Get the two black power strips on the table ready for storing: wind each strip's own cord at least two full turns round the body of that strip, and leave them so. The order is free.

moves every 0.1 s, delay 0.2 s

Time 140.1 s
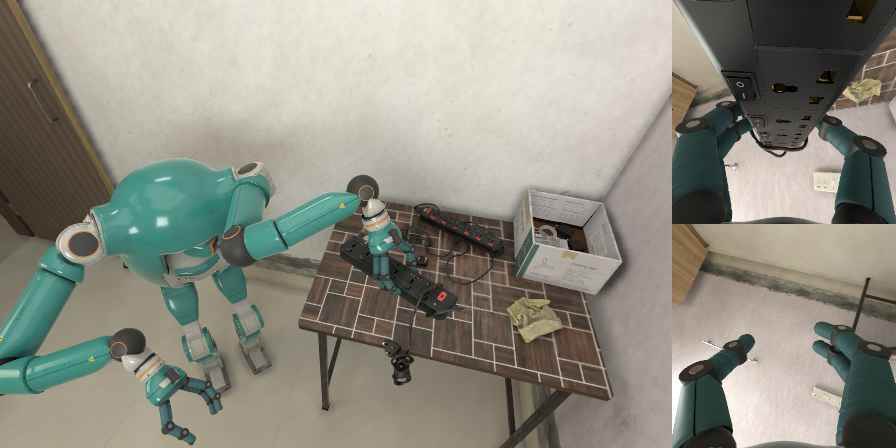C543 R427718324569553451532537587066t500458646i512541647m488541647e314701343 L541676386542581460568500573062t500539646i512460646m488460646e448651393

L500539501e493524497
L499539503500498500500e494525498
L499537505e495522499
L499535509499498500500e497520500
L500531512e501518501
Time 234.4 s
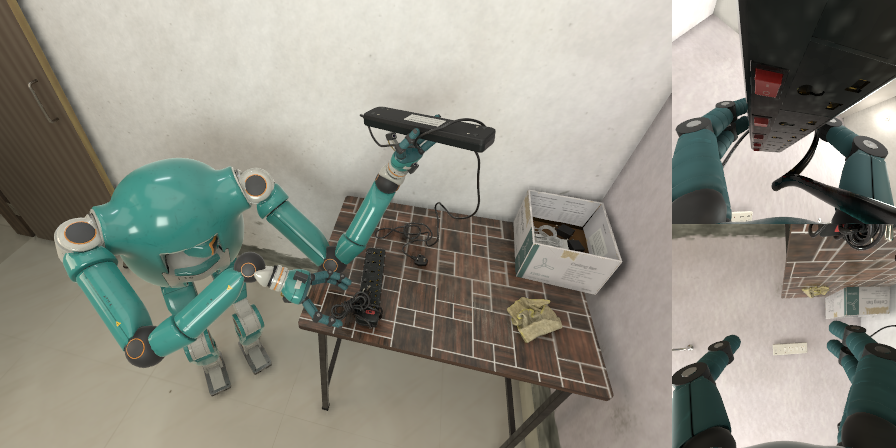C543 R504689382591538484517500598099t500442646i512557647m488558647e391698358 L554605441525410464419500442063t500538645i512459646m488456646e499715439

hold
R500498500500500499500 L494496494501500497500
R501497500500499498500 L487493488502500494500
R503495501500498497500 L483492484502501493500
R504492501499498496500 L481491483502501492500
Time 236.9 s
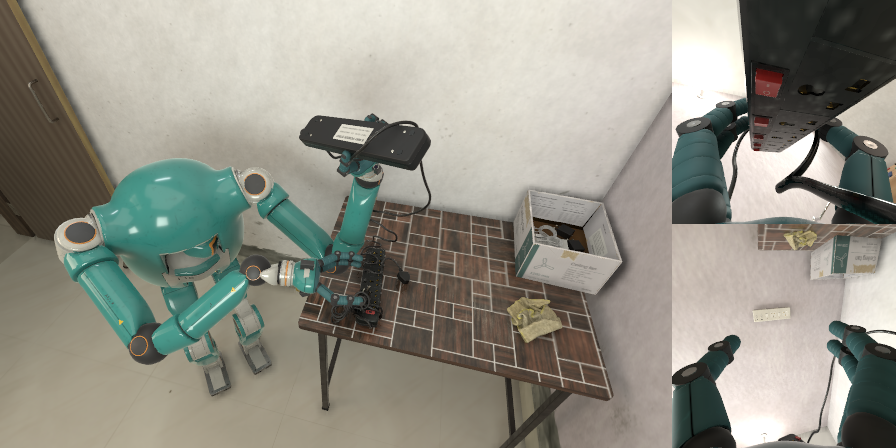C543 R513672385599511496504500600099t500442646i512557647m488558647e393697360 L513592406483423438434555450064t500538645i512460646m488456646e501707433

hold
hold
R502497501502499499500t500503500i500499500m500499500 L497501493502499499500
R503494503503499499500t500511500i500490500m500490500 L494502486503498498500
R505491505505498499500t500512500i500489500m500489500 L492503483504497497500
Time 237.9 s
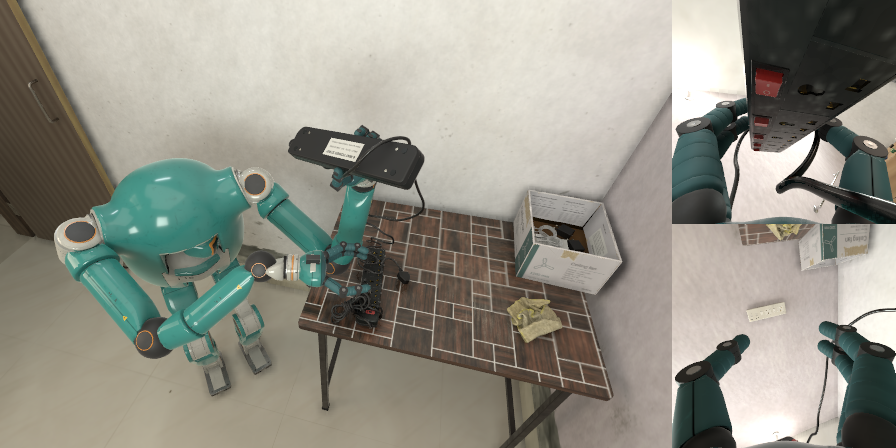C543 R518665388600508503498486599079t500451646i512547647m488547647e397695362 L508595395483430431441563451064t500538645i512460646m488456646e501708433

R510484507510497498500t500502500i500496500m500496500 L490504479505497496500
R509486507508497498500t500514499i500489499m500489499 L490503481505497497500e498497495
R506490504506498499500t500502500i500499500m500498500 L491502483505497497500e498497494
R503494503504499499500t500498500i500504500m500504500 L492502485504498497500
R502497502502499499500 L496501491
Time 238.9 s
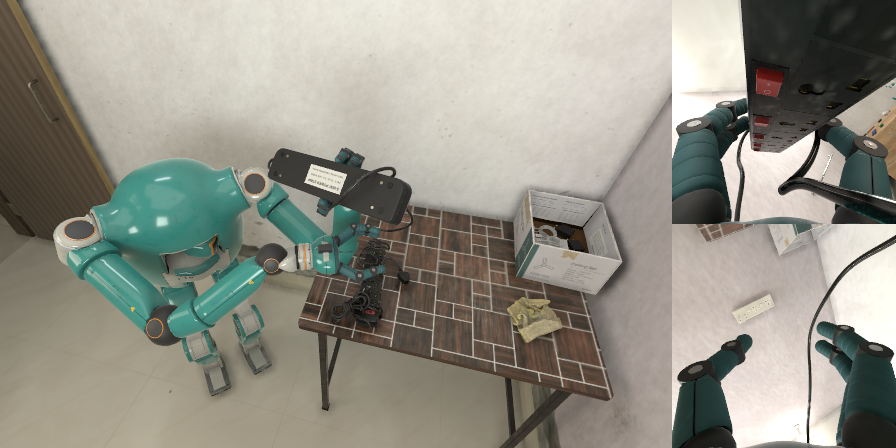C543 R524655393599501511490466593071t500455646i512544647m488544647e403690367 L501598380484441421450574455064t500538645i512460646m488456646e500706431

R507495509505496500500t500508500i500492500m500492500
R514490518511493500500t500511500i500488500m500488500
R517488522512492500500t500512500i500488500m500488500 L500499500
R516489520512492499500t500504500i500497500m500497500
R515492515509494499500t500509498i500494499m500494499
R515495510504496500500t500504500i500496500m500496500
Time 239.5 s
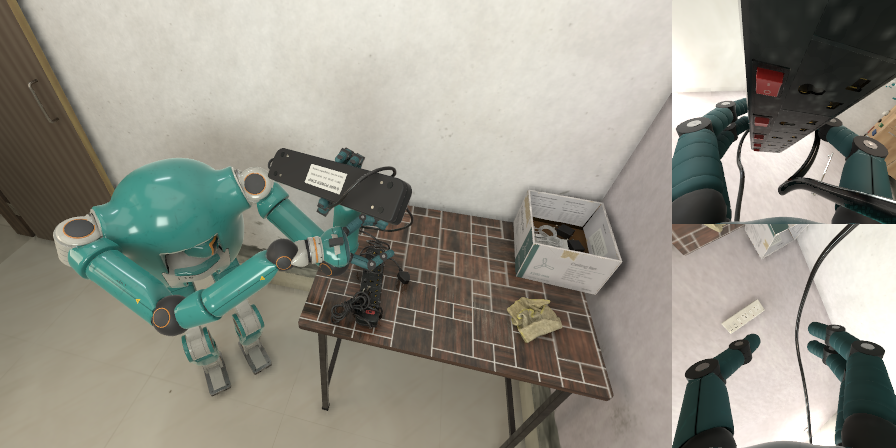C543 R529652399598499520482454587053t500465646i512534647m488534647e407685371 L501598380484441421450574455064t500538645i512460646m488456646e500706431

R515497508t500508498i500493499m500493499
R514499505t500517495i500486497m500486497
R514500505t500503500i500497500m500497500
R514500504t500496502i500502501m500502501
R508499502
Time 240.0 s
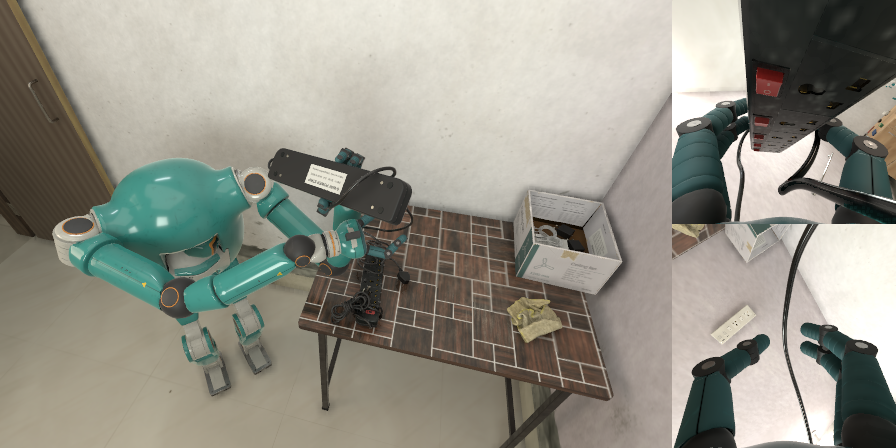C543 R539649405597497526476448582027t500479643i512523645m488523645e412676376 L501598380484441421450574455064t500538645i512460646m488456646e500706431

hold
R500500500501500500500
R500500500t500499500
hold
Rt500505500i500496500m500495500
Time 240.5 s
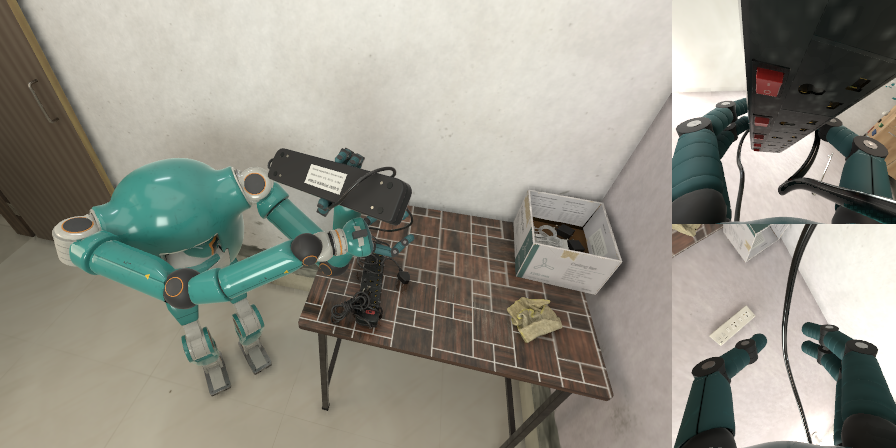C543 R542649406597496526476447581039t500472646i512528647m488528647e414672380 L501598380484441421450574455064t500538645i512460646m488456646e500706431

Ri500495500
Rt500505500i500495500m500495500
Rt500506500i500495500m500495500
Rt500505500i500495500m500495500
Rt500505500i500495500m500495500
Rt500505500i500495500m500495500
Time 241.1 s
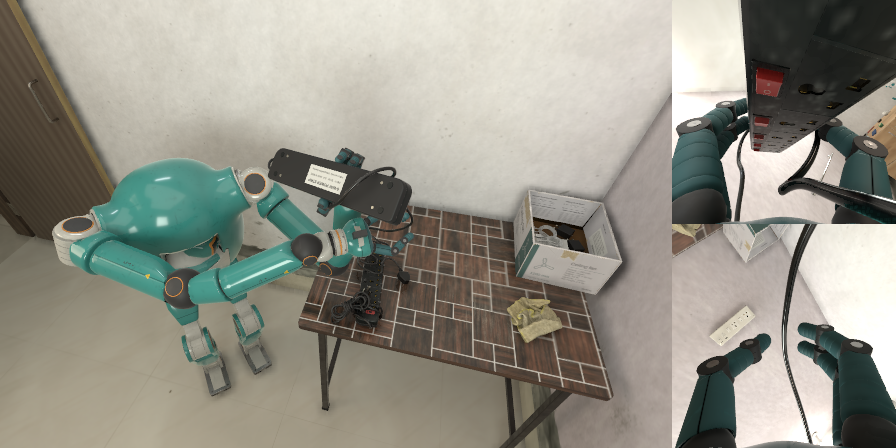C543 R542649406597496526476447581028t500477646i512523647m488522647e414672380 L501598380484441421450574455064t500538645i512460646m488456646e500706431

Rt500505500i500495500m500495500
Rt500505500i500495500m500495500
Rt500505500i500495500m500495500
Rt500505500i500495500m500494500
Rt500505500i500495500m500494500
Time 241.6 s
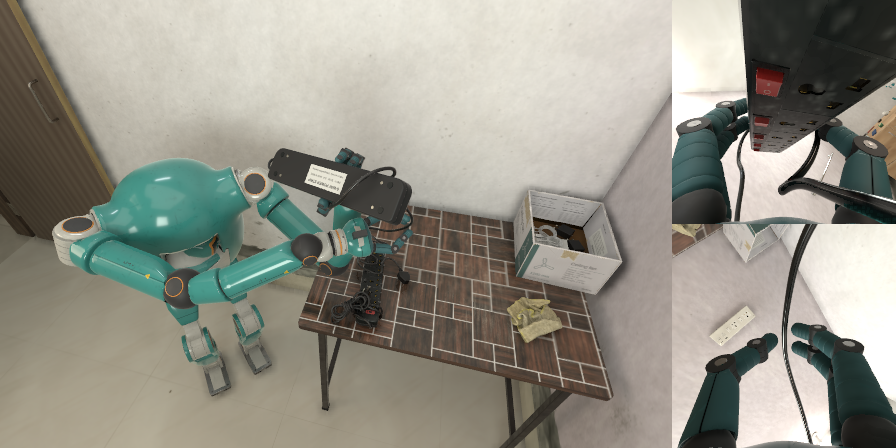C543 R542649406597496526476447581013t500485646i512515647m488515647e414672380 L501598380484441421450574455064t500538645i512460646m488456646e500706431

Rt500505500i500495500m500494500
Rt500506500i500494500m500494500
Rt500507499i500494499m500493499
Rt500502499i500493499m500492499
Rt500502498i500492499m500495498
Ri500492499
Rt500506498i500496498m500495498
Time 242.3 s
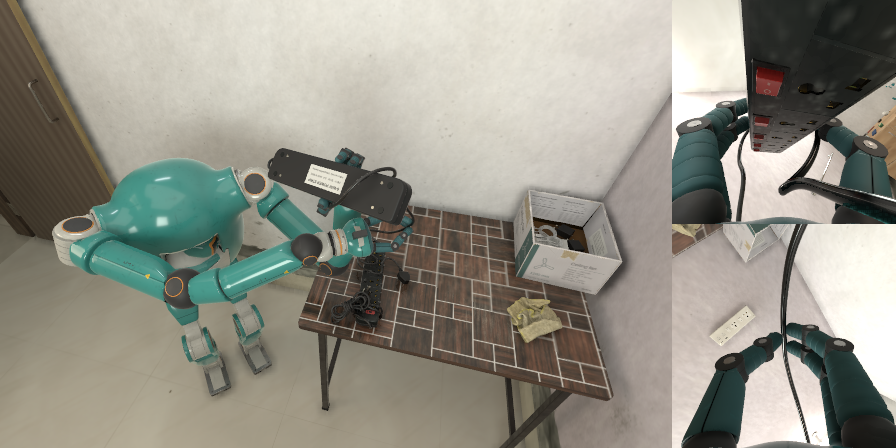C543 R542649406597496526476447581003t500490647i512510648m488509649e414672380 L501598380484441421450574455064t500538645i512460646m488456646e500706431

Rt500516493i500490494m500487494
Rt500526486i500482490m500479490
Rt500533480i500476486m500473485
Rt500532481m500474486
hold
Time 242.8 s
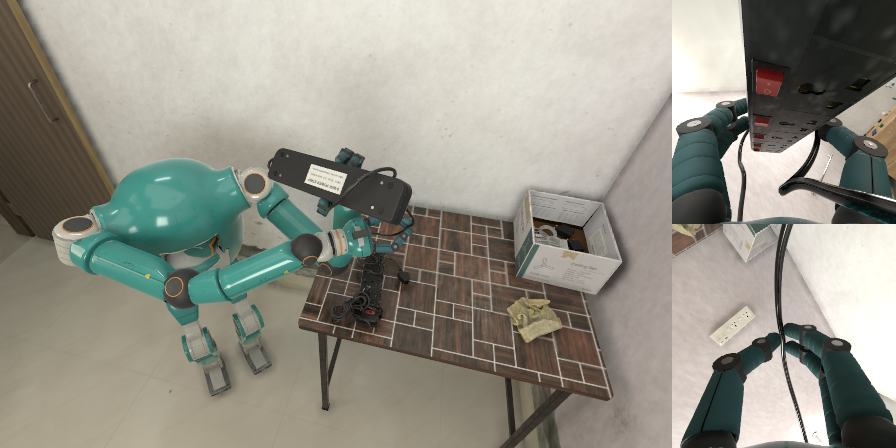C543 R542649406597496526476447581001t500489647i512507647m488508648e414672380 L501598380484441421450574455064t500538645i512460646m488456646e500706431

hold
R500503499498501500500 L501499503502499501500
R500506498496502499500 L503499506503499502500
R500510497494503498500 L504499508503499503500
R501514495492505497500 L505498508503499503500
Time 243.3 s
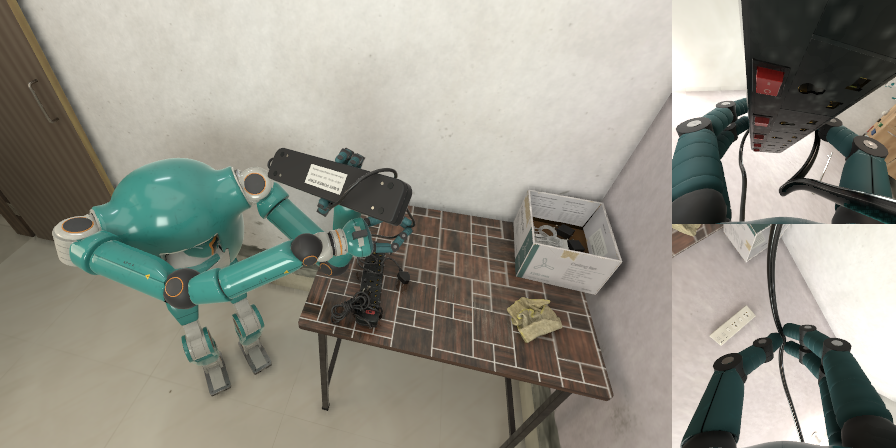C543 R542650406597497525477448582000t500490646i512507647m488507648e414672380 L501598381484441420450574455064t500538645i512460646m488456646e501706431

R502517494490506497500 L505498509503499503500
R502520493489506497500 L506498511504499504500
R501522493488507496500 L507499512505499504500
R501523492487507496500 L506498512504498504500
R502523493487507496500 L506498512504498504500
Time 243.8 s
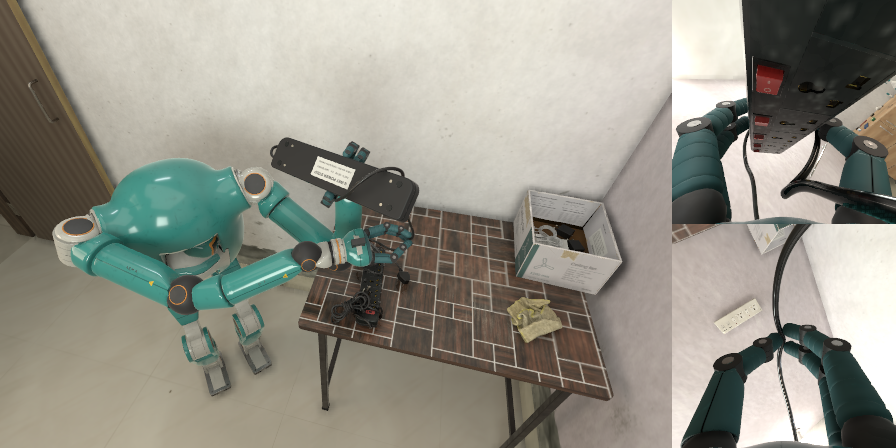C543 R542658403598496517482463591000t500490646i512507647m488507648e414680381 L504598385490446417446573459063t500538645i512460646m488456646e504704434

R502521493488507496500 L506498511504499504500
R502520494489506497500 L505498510503500503500
R501518494490505498500 L504498509503499503500
R501513496493504498500 L504498507503499502500
R501508497496503499500 L503498506502500501500
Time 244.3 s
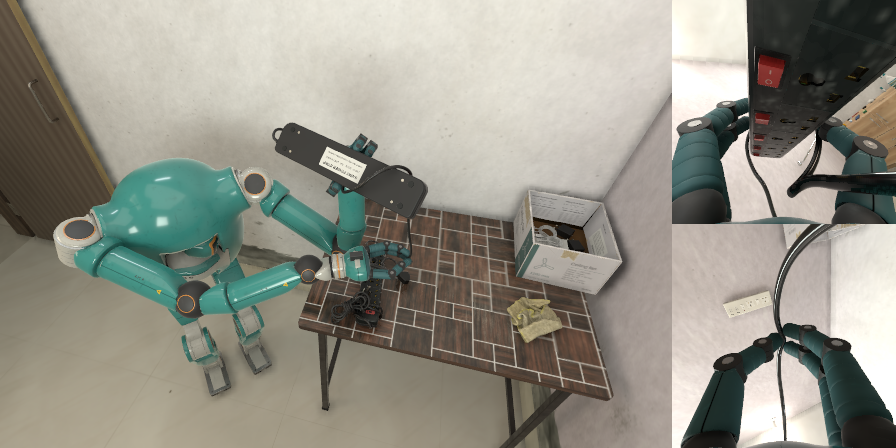C543 R543669398599491507492487599000t500490646i512507647m488507648e413692387 L508598392496452412441572463063t500539645i512460646m488456646e509700439

R500504499 L502498504501500501500
hold
hold
hold
L501501501501499496500
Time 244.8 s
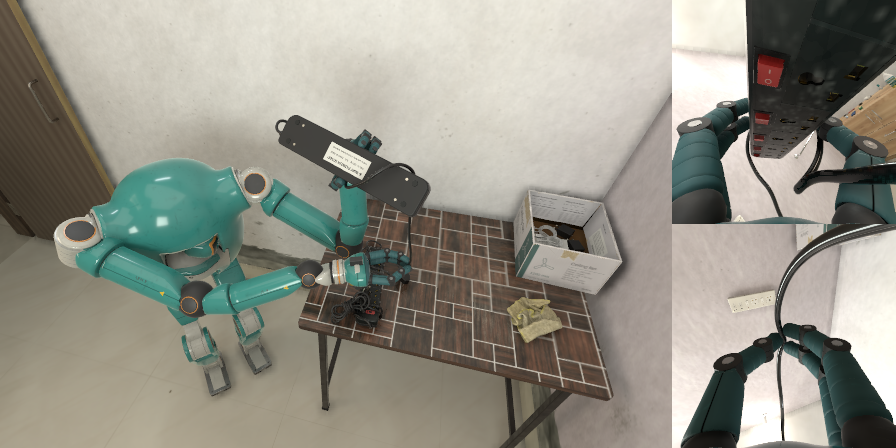C543 R543673397599490503496494600000t500490646i512507647m488507648e412695389 L510598394499455411438571466063t500539645i512460646m488457646e511698441

L502503502503499492500
R499499500 L503504503504498490500
R499499500499501501500 L503505503504497489500
R499499499499501502500 L503506504505497488500e505498510
R499498500 L504506505505497487500
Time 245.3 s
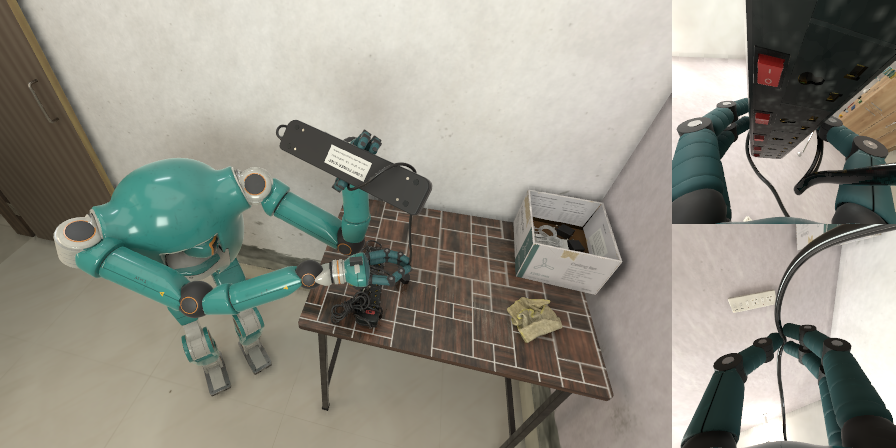C543 R543673397599490503496494600000t500490646i512507647m488507648e412695389 L511600395497459409446577467063t500539645i512460646m488457646e512698444

R499499500500501502500 L504506505506497487500
R500499500500501502500 L503506506506497486500
R499498500499501502500 L503506507507497486500
R499499500499502503500 L503506507507497487500
R499500500499502503500 L503505507508497487500
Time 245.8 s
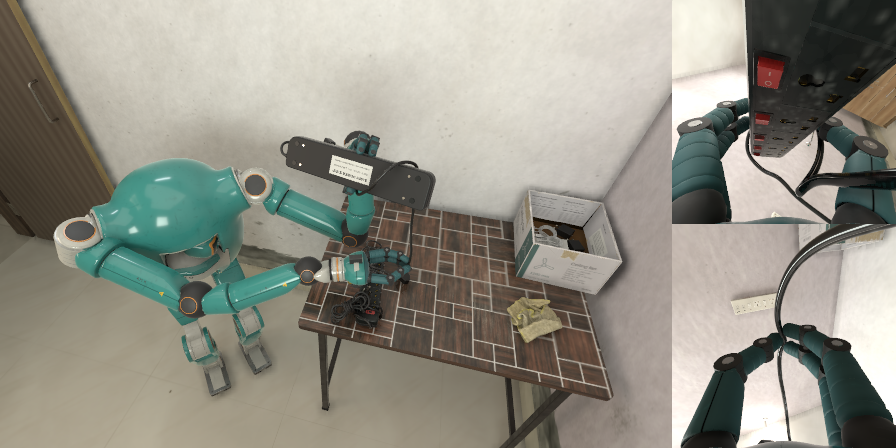C543 R543672397600494502498494600000t500491646i512507647m488507648e412695389 L513604398493469405467591473063t500539645i512460646m488457646e515696452

R500500500499501503500 L504505508509497487500
R500501500499501503500 L504504509510496488500
R500502500500501503500 L504504509511496489500
R500502500500501503500 L504504509511497490500
R500501499499502503500 L504503509512496491500
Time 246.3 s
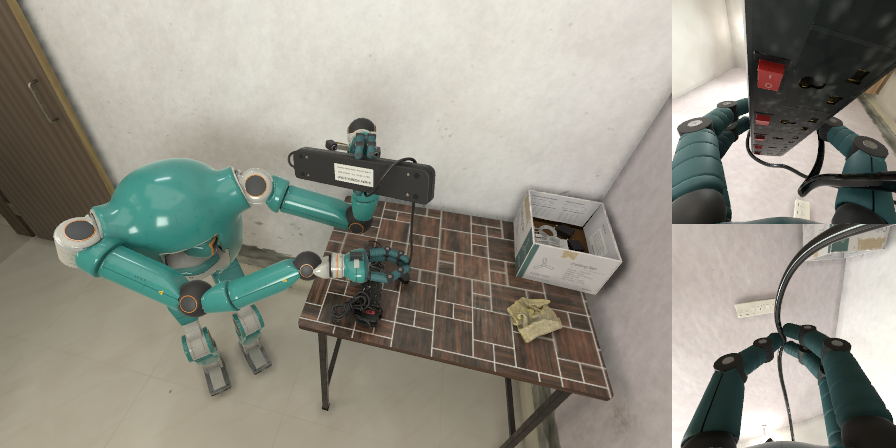C543 R543672397600499499501496600000t500491646i512507647m488507648e413693388 L515608402494486401491599487063t500539645i512461646m488457646e519690461

R500501499499502504500 L504502509513496491500e505478516
R500500500499501503500 L502502509512496491500
R500500499499501503500 L501501507512496492500
R500499499500502503500 L501501506513496492500
R500498500500502503500 L501501504513497491500
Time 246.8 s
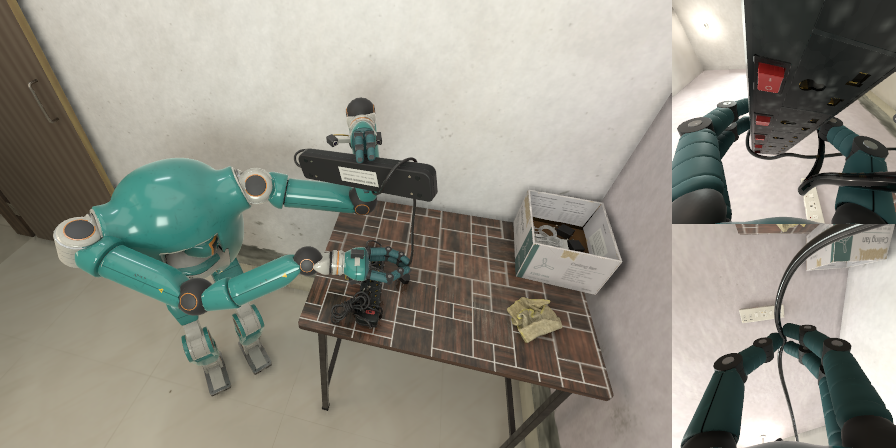C543 R543673396600505496504497600000t500491646i512507647m488507648e413691388 L517611407500509400509599509063t500539645i512461646m488457646e522679471

R499498500499501503500 L500500502512497491500
R500499499499501502500 L500500501511497491500
R500499498499501502500 L500501500512497491500
R500499500500501502500 L501502500511498492500
R500500500500501502500 L502502501510498493500
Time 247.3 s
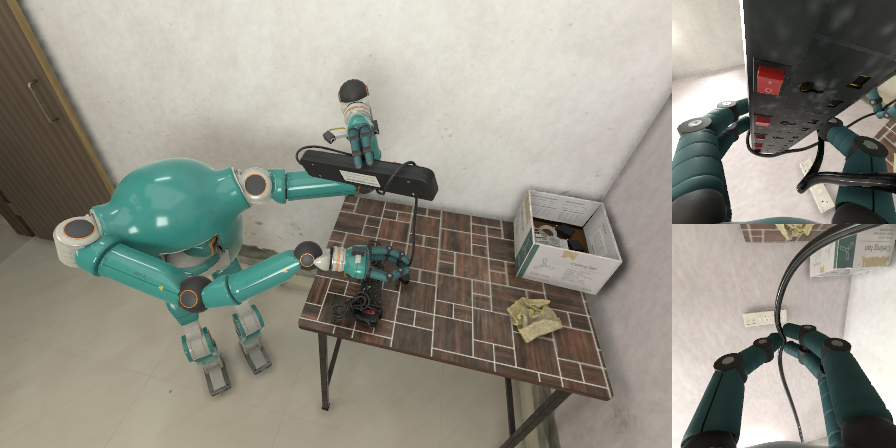C543 R543672396599510493507499600000t500491646i512507647m488507648e414689389 L518613409509532406523591533063t500539645i512461646m488457646e523666480

R500501500e501495497 L504502501510498493500
R500501499499500501500e500495495 L504501502509498494500
Re501497497 L503502502507498495500
R500501500500501501500 L503501502506498495500
L503500501
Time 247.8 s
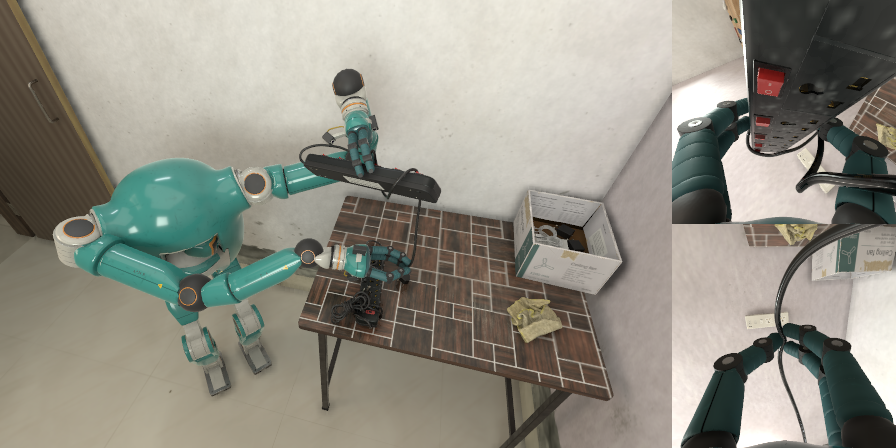C543 R543673396599513492508500600000t500491646i512507647m488507648e415687388 L519615409517548414533579551063t500539645i512461646m488457646e520655487

L501499501501499499500
hold
hold
hold
hold
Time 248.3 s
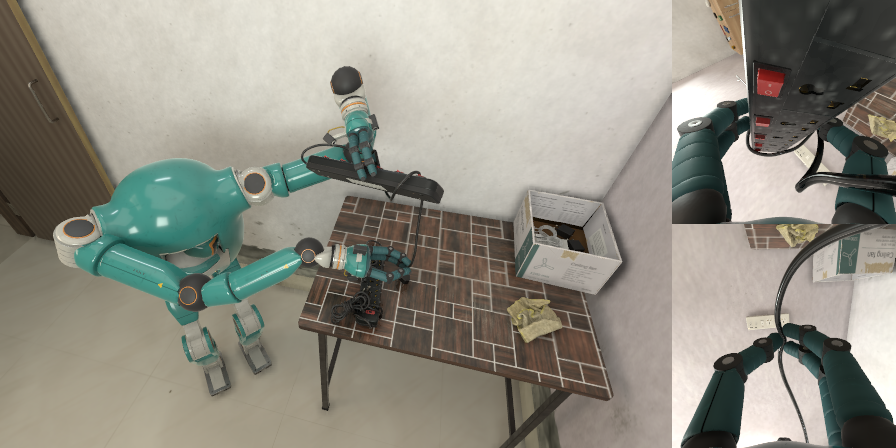C543 R543673396599514491509500600000t500491646i512507647m488507648e415686388 L521615409521552417535575556063t500539645i512461646m488457646e519651490

R499498500 L501500501502500496500
R499495500 L502501502505499493500
R499493500500500501500 L502501503506499492500
R499492500 L503502503506499490500
R500492501500500501500 L505503503506498489500
R500492501 L506504504507497488500e497494505
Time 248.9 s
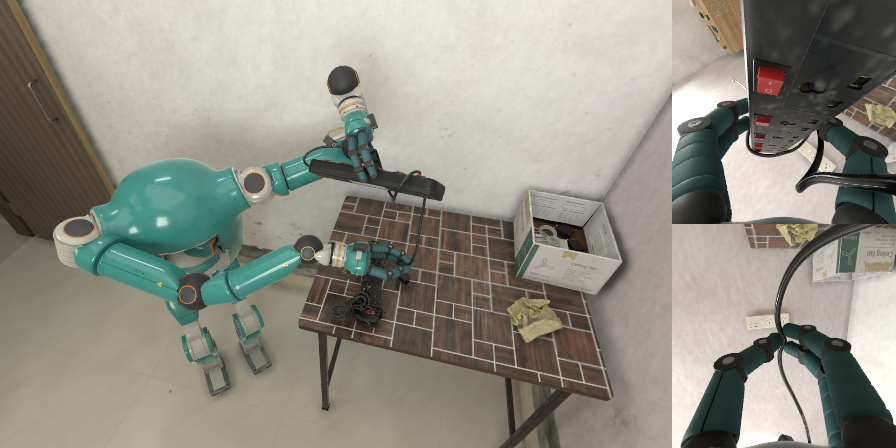C543 R543671396598515491509500600000t500491646i512507647m488507648e415685387 L522616410527555421542567561063t500539645i512461646m488457646e518648492

R499494501500500501500 L506504505508497488500e496493507
R499496501500501502500 L507505506509498488500e493490511
R500497502500501502500 L509505507510498489500e488485518
R500497503500501502500 L510504508511497489500e483481522
R499497502 L510503509511497490500e481478522
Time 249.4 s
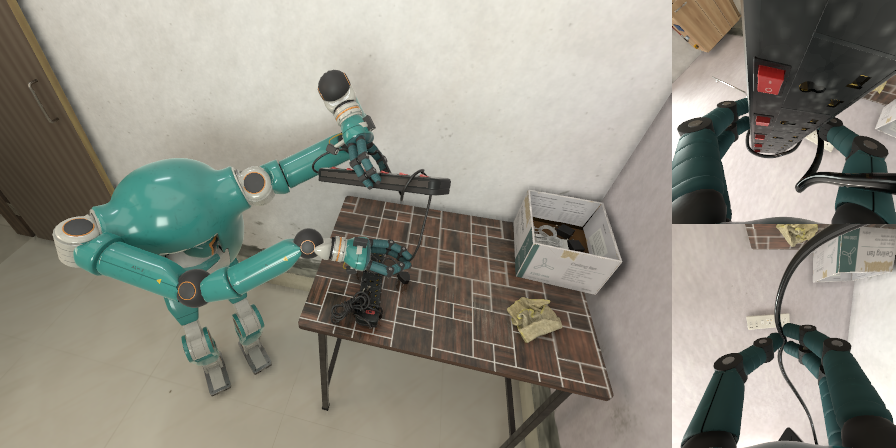C543 R543668396598518490510500600000t500491646i512507647m488507648e416682388 L526619412543558431552546572063t500539645i512461646m488457646e515644496

R499497502500500502500 L510504508512497490500e481477518
R499496501500500502500 L511502509512497490500e482479514
R499496502500501502500 L511502507512498491500e484480508
R499497501501501502500 L511502506512498491500e485481505
R500497501500501502500 L511502505513498491500
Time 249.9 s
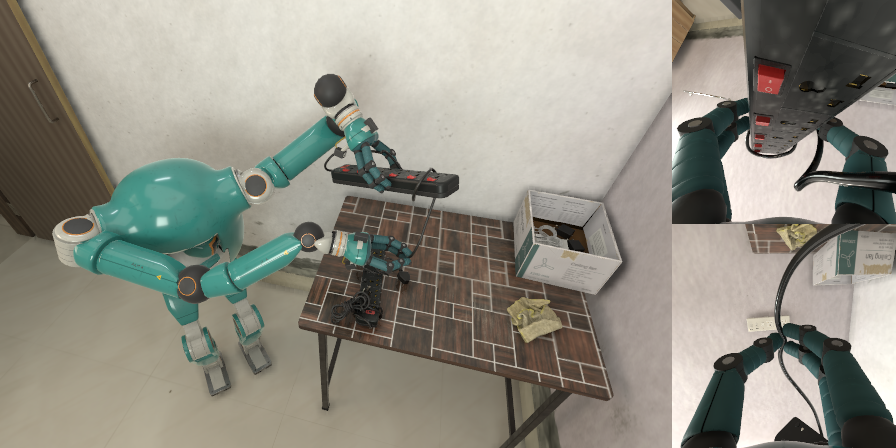C543 R542666397597521490511500599000t500491646i512506647m488507648e417679389 L533622417558562447555519581063t500539645i512461646m488457646e506633506

R500497501500501503500 L511503504513498491500
R499497503 L512504504512498490500
R500498502500500502500 L513505504512499490500
R501497501500501502500 L514506503511499490500
R501497501500501502500 L515507504510499490500
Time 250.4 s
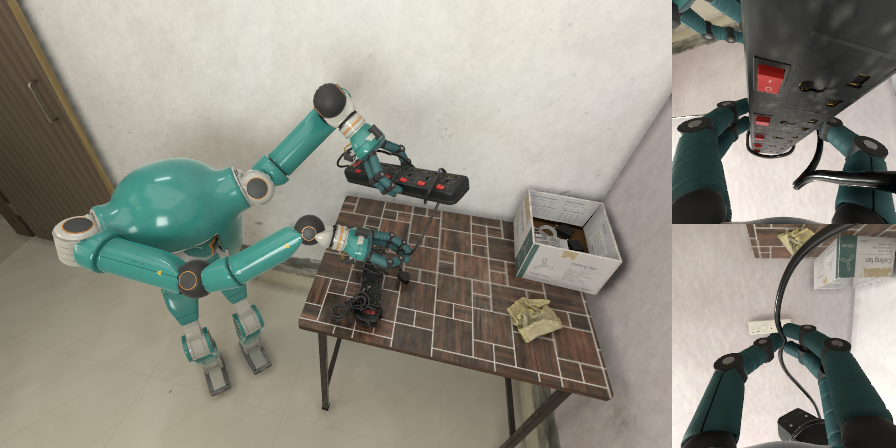C543 R542664398596525488512500599000t500491646i512506647m488507648e417676390 L540624419570561463553489584063t500539645i512460646m488457646e500625507

R501498502 L515508504510500490500
R501498501500500501500 L514509504510500490500
R500498501501501502500 L513508503509500490500
R500498500 L511507502508500491500
L509507502507500492500
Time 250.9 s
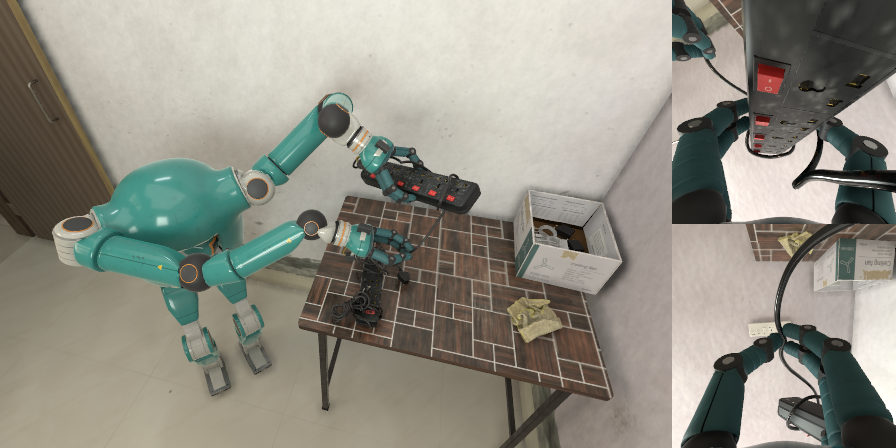C543 R543663399595528487513500599000t500491646i512506647m488507648e418672392 L548629421581553474549464579063t500539645i512460646m488457646e500624506

L508505501507501493500
L506504500505501494500
R499500501 L503502501503500497500
hold
hold
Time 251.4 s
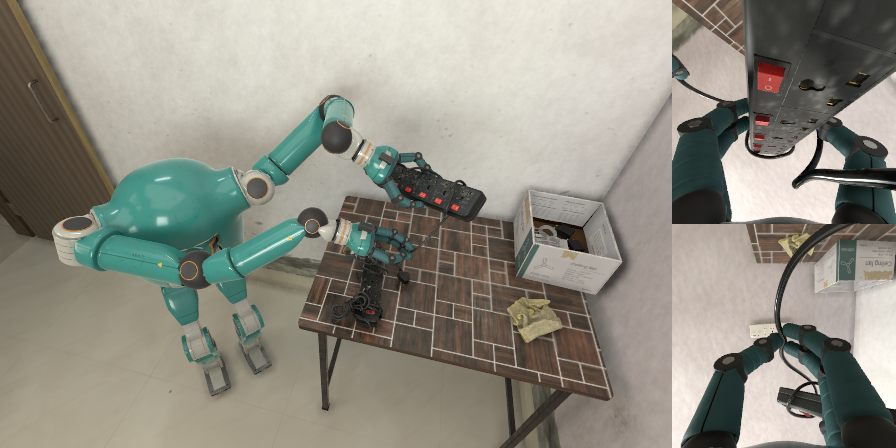C543 R543663399595529487514499599000t500491646i512506647m488507648e419671393 L553633422587545478545449573063t500539645i512460647m488456646e501625507

hold
R499501499500500501500 L494497499501499497500
R498503499 L488495498503499494500
R497502500 L484493498505499493500
R497503500500500501500 L482492498505499493500
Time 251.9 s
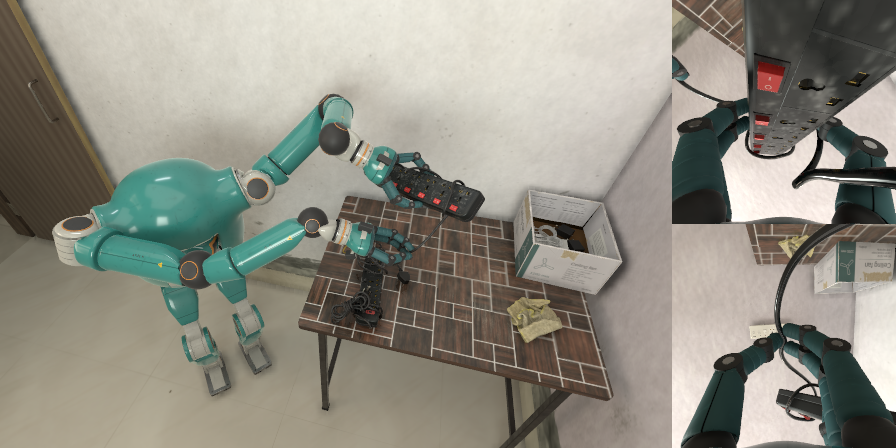C543 R543663399594530487514499599000t500491646i512506647m488507648e419671393 L551632422588543480543446572063t500539645i512460647m488456646e500625507

L482493498505499493500
R498502500500500501500 L482493497505499492500e494491494
R498501500500500501500 L482492497505499492500e498495493
R498500500500500502500 L484493498504499493500
R499498500 L485493498503499494500
